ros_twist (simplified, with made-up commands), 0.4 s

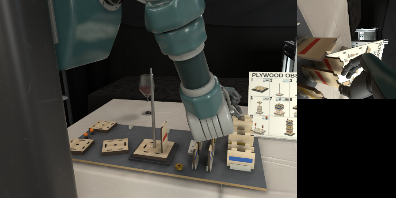R 623 -307 150, 0 -71 -70, 100 0 0, 20, tips 15 29 125, 24 64 125, 6 65 126, -10 40 66, -21 39 60. Base. Camera -337 -289 498, 90 33 -29, 33 -94 -5

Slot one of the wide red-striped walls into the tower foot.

twist: {linear: {x: -0.001, y: 0.002, z: -0.087}, angular: {x: 0.00, y: 0.00, z: 0.00}}
gripper: {position: 0.007}
thumb: {thumb_x: 0.002, thumb_y: 0.019, thumb_z: -0.002}
index: {index_x: 0.000, index_y: -0.017, index_z: 0.000}
middle: {middle_x: 0.000, middle_y: -0.016, middle_z: -0.003}
ring: {ring_x: 0.000, ring_y: 0.000, ring_z: 0.000}
little: {little_x: 0.000, little_y: 0.000, little_z: 0.000}
cmd_vel: {linear: {x: 0.000, y: 0.000}, angular: {z: 0.000}}
